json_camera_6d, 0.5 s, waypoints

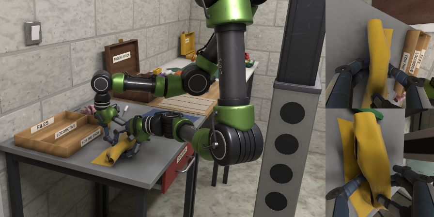R -147 121 1280, 57 82 3, 73 -49 -47, 58, tips 0 -38 145, 12 37 147, -12 37 147. L -156 142 1231, -64 62 45, -68 -73 3, 24, tips 0 19 145, 12 -23 147, -12 -22 147. Base. Camera 1381, 5 -94 -33
{"right": {"position": [-0.147, 0.121, 1.280], "rotation": [0.369, -0.287, 0.884, 0.735, -0.492, -0.467], "gripper": 0.058, "thumb": [0.000, -0.038, 0.145], "index": [0.012, 0.037, 0.147], "middle": [-0.012, 0.037, 0.147]}, "left": {"position": [-0.156, 0.142, 1.231], "rotation": [-0.352, 0.287, -0.891, -0.682, -0.731, 0.034], "gripper": 0.024, "thumb": [0.000, 0.019, 0.145], "index": [0.012, -0.023, 0.147], "middle": [-0.012, -0.022, 0.147]}, "base": [0.000, 0.000, 0.000]}

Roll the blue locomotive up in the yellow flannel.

{"right": {"position": [-0.163, 0.091, 1.286], "rotation": [0.370, -0.284, 0.885, 0.739, -0.487, -0.465], "gripper": 0.059, "thumb": [0.000, -0.039, 0.146], "index": [0.012, 0.038, 0.147], "middle": [-0.012, 0.038, 0.147]}, "left": {"position": [-0.156, 0.141, 1.231], "rotation": [-0.352, 0.288, -0.891, -0.682, -0.731, 0.033], "gripper": 0.009, "thumb": [0.000, 0.002, 0.138], "index": [0.012, -0.009, 0.142], "middle": [-0.012, -0.008, 0.142]}, "base": [0.000, 0.000, 0.000]}
